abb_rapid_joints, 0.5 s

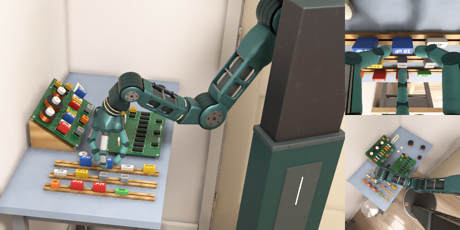R joints -89 26 95 -19 -92 -127, 90 490 47, -23 11 -97, -80 -59 13, 47, tips 0 -32 153, 28 16 152, -27 16 152. Torso joints 678. Base. Camera -1089 795 949, 79 -33 -52, -35 -93 7
MoveAbsJ [-89.1,26.3,95.4,-19.2,-92.1,-127.5], vmax, fine, tool0;
g_MoveTo 46.9;
Set_thumb [0.0,-31.8,152.5];
Set_index [27.6,16.0,152.4];
Set_middle [-27.4,15.8,152.2];
Set_torso [677.6];
Set_base [0.0,0.0,0.0];

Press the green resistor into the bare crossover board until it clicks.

MoveAbsJ [-93.7,27.7,100.4,-20.0,-98.9,-124.6], vmax, fine, tool0;
g_MoveTo 49.1;
Set_thumb [0.0,-32.8,152.5];
Set_index [28.5,16.9,152.4];
Set_middle [-27.9,16.5,152.2];
